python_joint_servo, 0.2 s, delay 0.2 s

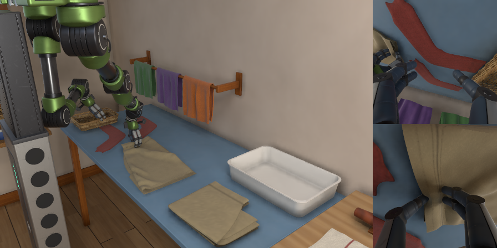R joints -50 48 12 29 -40 121, 456 254 19, 0 -18 -98, -1 -98 18, 23, tips 0 -19 144, 12 21 146, -12 21 146. L joints 51 -14 118 -4 -67 -130, 354 478 141, 43 -16 -89, 0 98 -18, 70, tips 0 44 145, 12 -43 147, -12 -43 147. Torso joints 738. Base. Camera -294 -1265 811, 55 75 -38, 80 -60 -3
right.servo_j([-0.871, 0.831, 0.216, 0.515, -0.694, 2.107])
right.gripper.move(0.023)
right.move_thumb(0.000, -0.019, 0.144)
right.move_index(0.012, 0.021, 0.146)
right.move_middle(-0.012, 0.021, 0.146)
left.servo_j([0.897, -0.252, 2.066, -0.068, -1.168, -2.266])
left.gripper.move(0.070)
left.move_thumb(0.000, 0.044, 0.145)
left.move_index(0.012, -0.043, 0.147)
left.move_middle(-0.012, -0.043, 0.147)
torso.move(0.738)
base.move(0.000, 0.000, 0.000)

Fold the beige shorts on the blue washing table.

right.servo_j([-0.873, 0.862, 0.149, 0.508, -0.674, 2.104])
right.gripper.move(0.000)
right.move_thumb(0.000, 0.006, 0.133)
right.move_index(0.012, 0.000, 0.139)
right.move_middle(-0.012, 0.000, 0.139)
left.servo_j([0.897, -0.252, 2.068, -0.068, -1.169, -2.266])
left.gripper.move(0.071)
left.move_index(0.012, -0.044, 0.147)
left.move_middle(-0.012, -0.042, 0.147)
